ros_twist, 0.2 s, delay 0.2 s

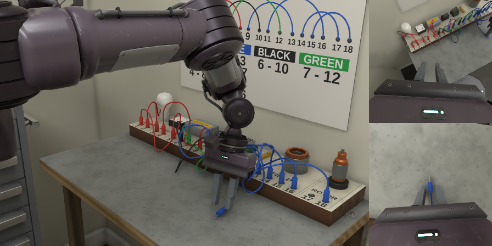R 542 -160 31, -25 -6 -97, -23 97 0, 24. L 494 315 285, 52 -23 -82, -52 -85 -9, 24. Base. Camera -72 -684 512, 64 68 -34, 73 -68 0

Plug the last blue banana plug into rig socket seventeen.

right_twist: {linear: {x: -0.001, y: 0.001, z: -0.012}, angular: {x: 0.00, y: 0.00, z: 0.00}}
right_gripper: {position: 0.024}
left_twist: {linear: {x: 0.000, y: 0.000, z: 0.000}, angular: {x: 0.00, y: 0.00, z: 0.00}}
left_gripper: {position: 0.024}
cmd_vel: {linear: {x: 0.000, y: 0.000}, angular: {z: 0.00}}
